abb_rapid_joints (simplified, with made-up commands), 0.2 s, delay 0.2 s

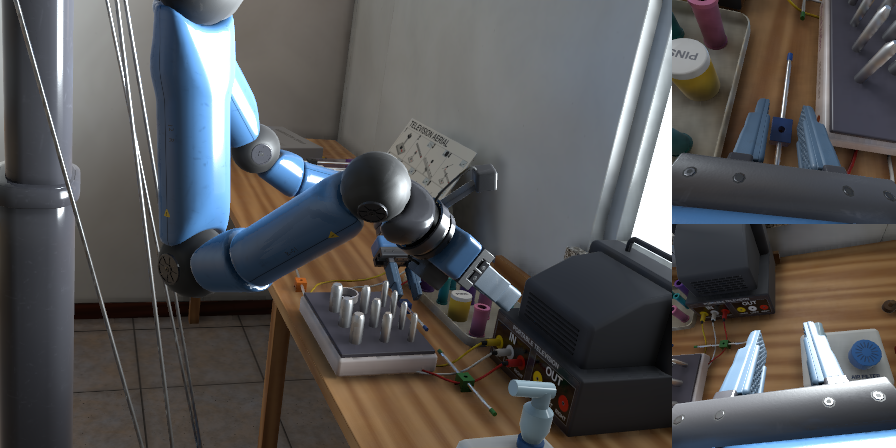R joints 55 -2 132 45 -93 138, 428 -439 284, 82 7 -57, 9 -100 0, 40. L joints 4 25 52 53 -85 78, 566 69 43, 0 -80 -60, -100 -1 0, 31. Torso joints 736. Base. Camera -41 -1144 610, 32 89 -31, 95 -30 12
T_ROB_R: MoveAbsJ [55.2,-2.1,132.1,45.4,-93.3,138.3], v10, fine, tool0;
T_ROB_R: g_MoveTo 40.0;
T_ROB_L: MoveAbsJ [3.7,24.7,52.1,53.0,-84.9,77.5], v10, fine, tool0;
T_ROB_L: g_MoveTo 30.8;
Set_torso [735.8];
Set_base [0.0,0.0,0.0];

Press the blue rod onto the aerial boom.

T_ROB_L: MoveAbsJ [3.7,26.0,47.5,53.2,-82.7,74.8], v100, fine, tool0;
Set_base [-0.1,0.2,0.0];
